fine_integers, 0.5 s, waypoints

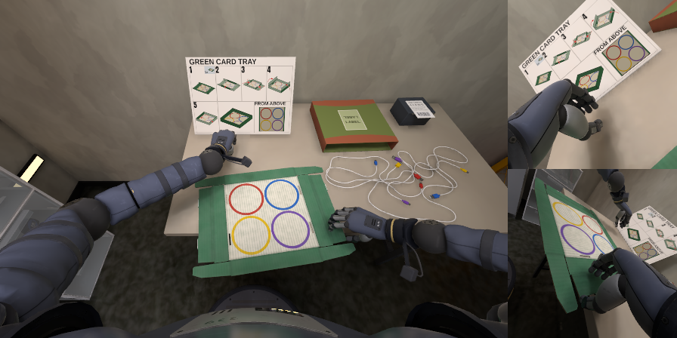R 340 -270 821, 13 22 -97, 48 84 26, 46, tips 15 16 125, 21 77 126, 4 77 125, -12 78 122, -28 79 109. L 663 84 857, 43 -6 -90, -89 13 -44, 20, tips 15 -29 124, 21 -64 126, 4 -64 125, -12 -65 122, -28 -67 109. Base. Head 0 54. Camera 123 0 1463, 58 0 -81, 0 -100 0
33977,-27013,82099,7870,29457,3885,4647,1513,1581,12467,2104,7716,12557,401,7741,12550,-1249,7751,12184,-2776,7928,10925,66326,8449,85673,-18376,21185,-4905,2040,1533,-2881,12395,2094,-6422,12551,413,-6420,12541,-1241,-6518,12170,-2763,-6663,10926,0,0,0,1,9484

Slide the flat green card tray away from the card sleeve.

32937,-22799,81934,7879,29454,3892,4633,1534,1609,12468,2101,7733,12558,404,7748,12546,-1245,7698,12179,-2771,7872,10923,66336,8440,85661,-18377,21188,-4906,2048,1515,-2879,12390,2091,-6417,12552,416,-6351,12523,-1243,-6512,12173,-2756,-6648,10923,19,0,0,6,9484
